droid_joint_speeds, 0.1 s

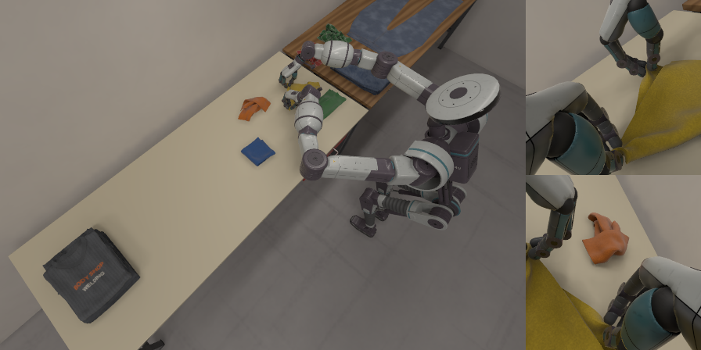R joints 122 13 -84 47 101 -60 -30, 994 31 855, -2 -3 -100, 51 86 -3, 1, tips 23 48 152, 30 70 154, 6 69 153. L joints 126 44 -94 100 55 -66 64, 864 157 853, 3 1 -100, -100 0 -3, 1, tips 22 -50 151, 29 -71 154, 6 -70 153. Torso joints 296. Base. Camera 270 1105 2178, 27 -33 -90, -74 -68 2

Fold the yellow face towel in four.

[0.09, 0.03, -0.03, 0.05, -0.08, 0.02, 0.28, 1.00, 0.000, 0.000, 0.000, 0.000, 0.000, 0.000, 0.000, 0.000, 0.000, 0.06, 0.02, 0.05, -0.03, 0.16, 0.09, -0.30, 1.00, 0.000, 0.000, 0.000, 0.000, 0.000, 0.000, 0.000, 0.000, 0.000, 0.000, 0.000, 0.000, 0.00]
